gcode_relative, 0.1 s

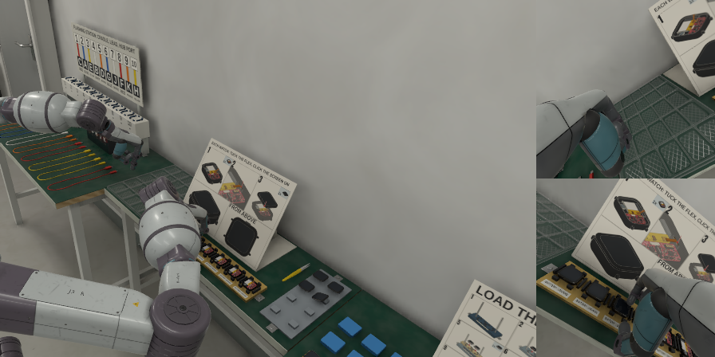R 726 7 32, 0 -3 -100, 98 19 0, 24, tips 24 28 133, 24 91 140, 8 54 93. L 668 431 116, 0 0 -100, -98 -21 0, 0, tips 30 -54 100, 26 -60 154, 8 -54 93. Base. Camera 302 -979 868, 51 71 -49, 83 -55 8

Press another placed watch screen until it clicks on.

T1 G91 G1 X4.4 Y-16.6 Z2.8 A0.0 B0.0 C0.0 S23.9
T1 M100 (index) 0.6 -2.0 -1.9
